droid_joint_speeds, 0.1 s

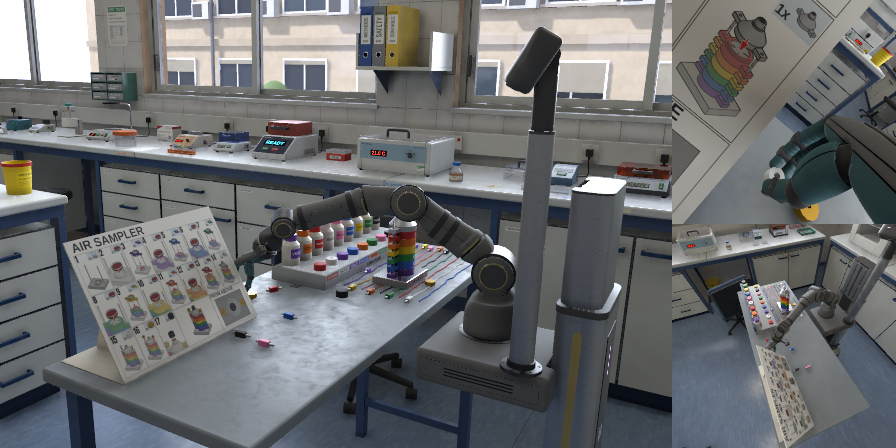R joints -15 47 14 61 -28 37 41, 645 242 45, 0 15 -99, 100 0 0, 10, tips 13 28 105, 18 51 105, 3 52 105. Torso joints 437. Base. Camera -365 1462 606, 50 -83 -24, -86 -52 1

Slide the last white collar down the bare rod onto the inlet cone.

[0.34, -0.61, 0.23, 0.27, 0.28, 0.31, -0.40, 1.00, 0.000, 0.000, 0.000, 0.000, 0.000, 0.000, 0.000, -0.011, -0.015, 0.000, 0.000, 0.000, 0.00]
